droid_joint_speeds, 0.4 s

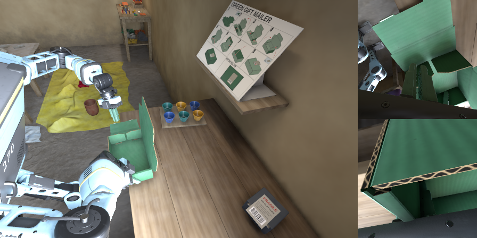R joints 110 26 -120 115 -140 69 -74, 476 -104 801, 49 0 -87, -2 100 -1, 9. L joints 87 67 -77 123 -97 63 -72, 421 235 879, 12 -38 -92, 80 -51 31, 5. Torso joints 430. Base. Camera 494 -507 1553, 26 67 -69, 95 -31 6

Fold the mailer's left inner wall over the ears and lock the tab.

[0.00, 0.00, 0.00, 0.00, 0.00, 0.00, 0.00, 0.96, -0.22, 0.39, 0.02, -0.05, 0.33, -0.39, -1.28, 1.00, 0.000, 0.000, 0.000, 0.000]
